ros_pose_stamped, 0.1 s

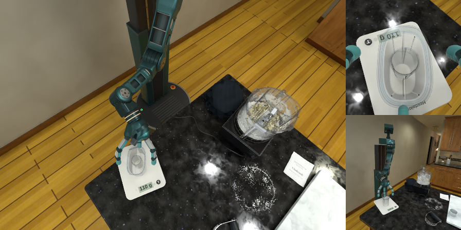R 434 -502 94, 47 -46 -75, -86 -41 -29, 132, tips 0 -75 152, 65 38 152, -63 36 152. Camera 627 -529 824, -29 32 -90, 66 75 5
pose: {position: {x: 0.4337, y: -0.5017, z: 0.0943}, orientation: {x: 0.767, y: -0.538, z: 0.346, w: 0.054}}
gripper: {position: 0.1322}
thumb: {thumb_x: 0.0000, thumb_y: -0.0751, thumb_z: 0.1522}
index: {index_x: 0.0654, index_y: 0.0378, index_z: 0.1523}
middle: {middle_x: -0.0629, middle_y: 0.0363, middle_z: 0.1524}

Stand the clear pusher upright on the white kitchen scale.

pose: {position: {x: 0.4304, y: -0.4979, z: 0.1122}, orientation: {x: 0.767, y: -0.538, z: 0.346, w: 0.054}}
gripper: {position: 0.1323}
thumb: {thumb_x: 0.0000, thumb_y: -0.0753, thumb_z: 0.1521}
index: {index_x: 0.0648, index_y: 0.0380, index_z: 0.1524}
middle: {middle_x: -0.0633, middle_y: 0.0363, middle_z: 0.1523}
